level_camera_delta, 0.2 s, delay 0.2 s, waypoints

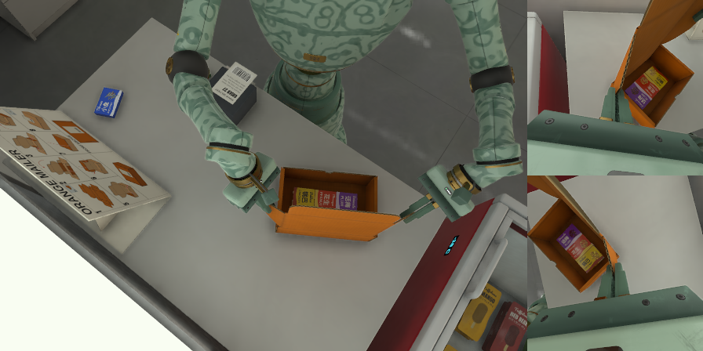R 17 789 193, 34 90 -28, -62 -1 -79, 2. L 329 812 176, -62 69 -38, -52 0 85, 3. Base. Camera 970, 1 95 32, 100 -1 0

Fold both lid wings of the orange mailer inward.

R507500509500537499502 L490500511500464501502 B500500500
